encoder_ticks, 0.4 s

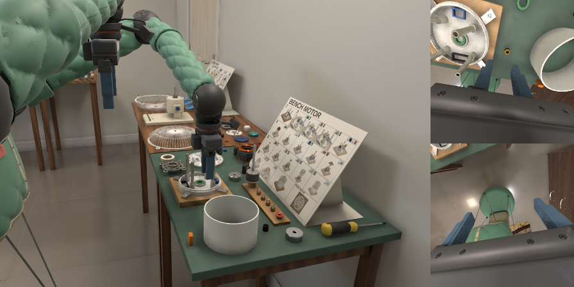R joints 127 54 -87 132 -51 100 -98, 454 -185 368, 0 0 -100, 0 -100 0, 110. L joints 118 17 -115 104 113 -70 82, 695 -83 120, -1 1 -100, 9 -100 -1, 34. Torso joints 516. Camera 511 -948 540, 22 91 -35, 98 -22 3
3495,2665,1064,3550,1465,3180,931,110,3385,2246,741,3232,3332,1254,2978,34,516

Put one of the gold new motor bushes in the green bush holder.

3496,2665,1064,3551,1465,3180,931,110,3342,2220,713,3228,3286,1301,3004,34,516
